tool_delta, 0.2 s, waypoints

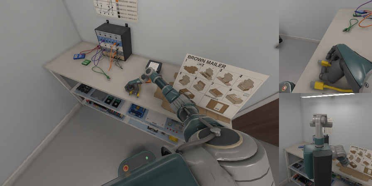R -73 632 441, -27 78 -57, -91 -2 41, 14, tips 18 26 106, 18 67 107, 6 43 75, -10 40 66, -21 39 58. Base. Camera 633, 0 82 58, 100 0 0

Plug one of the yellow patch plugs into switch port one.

R499498505502504501501t500500500i500500500m500500500r500500501l499501503 B500500500
